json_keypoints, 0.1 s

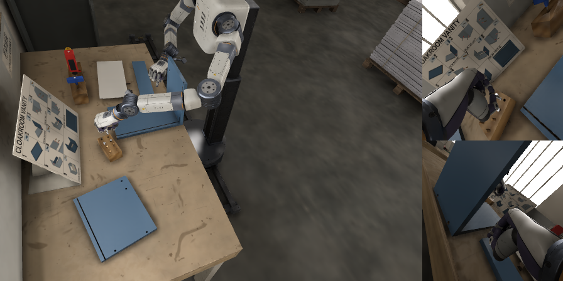R 367 49 915, 32 34 -88, 61 64 47, 0, tips 21 44 80, 17 47 124, 6 44 75, -10 41 66, -23 39 60. L 676 358 948, 10 -3 -99, -95 29 -10, 0, tips 17 -36 106, 19 -54 108, 6 -45 64, -10 -42 57, -22 -41 52. Base. Camera 654 1202 1888, -35 -55 -76, -92 36 16
{"right": {"points": [328.0, 8.1, 1020.7, 360.9, 42.6, 910.1, 373.1, 55.4, 919.5], "thumb": [21.3, 43.9, 80.4], "index": [17.3, 46.9, 124.2], "middle": [6.0, 43.9, 74.6], "ring": [-9.8, 40.6, 66.2], "little": [-22.7, 38.9, 59.7]}, "left": {"points": [664.7, 362.1, 1067.5, 666.8, 361.3, 947.1, 685.8, 355.4, 949.1], "thumb": [17.2, -36.2, 105.9], "index": [18.7, -53.8, 108.5], "middle": [6.3, -44.9, 63.6], "ring": [-10.0, -42.4, 57.0], "little": [-22.0, -41.4, 51.5]}, "base": [0.0, 0.0, 0.000]}

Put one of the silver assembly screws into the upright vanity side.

{"right": {"points": [327.9, 8.3, 1020.6, 360.8, 42.8, 910.0, 373.0, 55.6, 919.4], "thumb": [22.0, 44.5, 80.7], "index": [17.0, 47.8, 124.8], "middle": [5.9, 43.2, 74.6], "ring": [-9.8, 40.1, 66.8], "little": [-22.6, 38.9, 59.6]}, "left": {"points": [664.8, 362.2, 1082.5, 666.8, 361.3, 962.1, 685.8, 355.4, 964.1], "thumb": [17.7, -39.9, 104.4], "index": [19.1, -50.4, 107.2], "middle": [6.3, -43.9, 65.6], "ring": [-10.2, -42.6, 57.9], "little": [-21.0, -40.4, 53.5]}, "base": [0.0, 0.2, 0.000]}
